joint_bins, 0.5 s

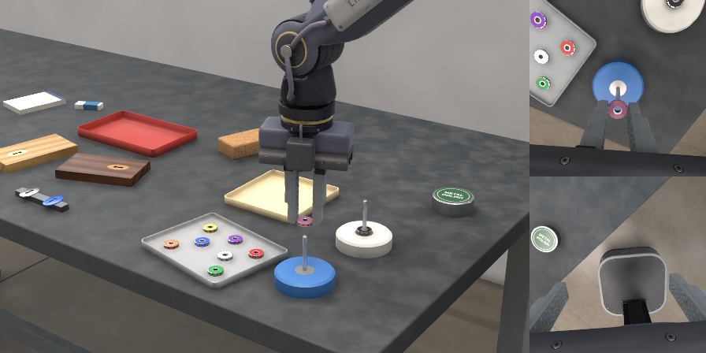R joints -49 42 -12 75 -8 76 41, 440 71 243, 0 0 -100, 0 -100 0, 110. L joints 43 17 -6 98 -15 50 -71, 319 534 101, 0 0 -100, -50 -87 0, 21. Torso joints 495. Camera -645 860 591, 88 -25 -40, -27 -96 -1

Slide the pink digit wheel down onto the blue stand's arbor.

128 128 128 128 128 128 128 255 130 135 127 131 128 118 127 0 128
